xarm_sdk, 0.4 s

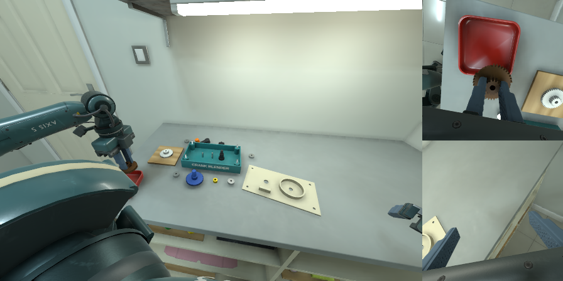R 451 -203 154, 69 -18 -70, -26 -96 -1, 110. L 201 510 108, 1 0 -100, 87 49 1, 21. Base. Head 39 34. Camera 99 55 444, 65 52 -56, 62 -78 0
right.set_servo_cartesian([450.7, -203.0, 153.7, -178.9, -45.3, -16.0])
right.set_gripper_position(850)
left.set_servo_cartesian([200.6, 509.6, 108.4, 179.5, 0.6, 119.6])
left.set_gripper_position(158)
base.move(0.0, 0.0, 0.0)
head.move(38.6, 33.7)

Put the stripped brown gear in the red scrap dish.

right.set_servo_cartesian([450.6, -202.9, 153.3, -178.9, -45.3, -16.0])
left.set_servo_cartesian([161.9, 529.6, 89.8, 179.6, 0.3, 119.6])
left.set_gripper_position(4)
base.move(-0.1, 0.1, 0.0)
head.move(38.4, 33.7)
